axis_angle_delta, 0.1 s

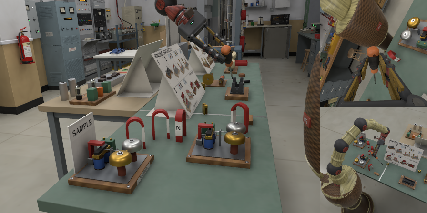R 432 -203 272, -75 21 -62, 64 44 -63, 32. Base. Camera 444 798 400, 21 -93 -31, -98 -20 -5

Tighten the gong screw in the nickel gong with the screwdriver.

position: -1.2 6.9 0.0; rotation: 0.87 0.06 0.49 21.3; gripper: 0.0
base: 0.0 0.0 0.0
